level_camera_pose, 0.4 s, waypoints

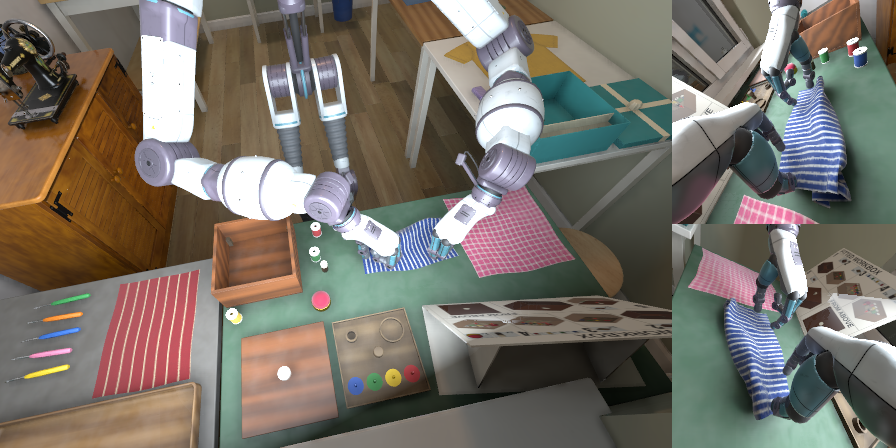R 61 715 371, 0 100 -1, 90 0 -44, 27, tips 21 25 153, 22 91 155, 9 54 93. L 236 714 399, 1 100 0, 72 -1 70, 26, tips 21 -26 153, 22 -90 154, 8 -54 93. Base. Camera 745, -6 83 56, 100 7 0
R515679343500600499590500456027t500500500i500500500m500500500 L559679350501600500572499570026t500500500i500500500m500500500 B500500500

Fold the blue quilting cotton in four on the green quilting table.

R515683343500600499590500456027i500499499 L559682350501600500572499570026m500501500
